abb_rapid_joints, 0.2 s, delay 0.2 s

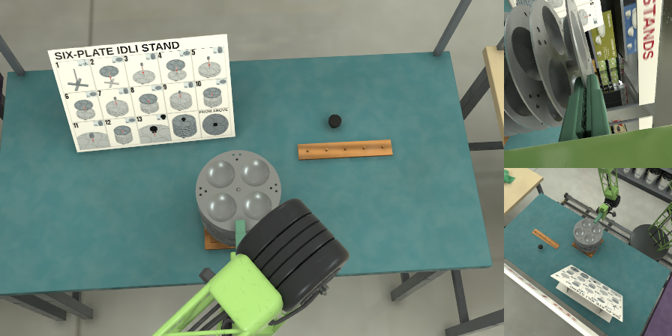R joints 11 66 131 126 100 -104, 790 53 190, 75 67 1, -1 0 100, 2. Torso joints 873. Base. Camera 505 -193 1497, 28 21 -93, 62 -78 1
MoveAbsJ [11.0,66.0,130.8,125.9,100.4,-103.5], vmax, fine, tool0;
g_MoveTo 1.6;
Set_torso [873.3];
Set_base [0.0,0.0,0.0];

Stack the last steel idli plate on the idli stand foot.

MoveAbsJ [11.1,66.3,130.6,125.8,100.6,-103.7], vmax, fine, tool0;
g_MoveTo 0.0;
